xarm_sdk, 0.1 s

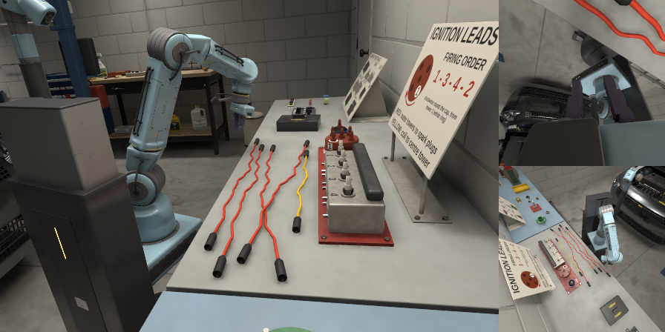R 423 -135 99, -17 18 -97, -52 -85 -7, 30. Base. Camera -602 -761 409, 81 46 -37, 46 -88 -9
arm.set_servo_cartesian([423.4, -134.9, 99.4, -175.9, 13.6, -30.3])
arm.set_gripper_position(349)
base.move(0.0, 0.0, 0.0)

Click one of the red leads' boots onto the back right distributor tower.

arm.set_servo_cartesian([421.9, -144.4, 99.3, -176.6, 15.5, -39.5])
base.move(-0.2, 0.0, 0.0)
